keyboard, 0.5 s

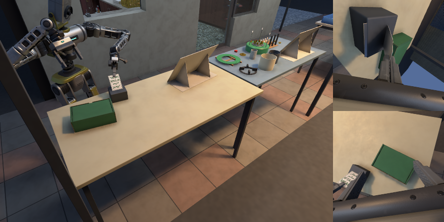R -521 486 1053, 45 86 -24, -47 0 -88, 105. L -388 725 1328, 3 59 -81, 25 -79 -57, 0. Base. Camera 881, 0 62 78, 100 1 0

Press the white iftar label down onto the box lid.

L> d2 r31 s6 x1
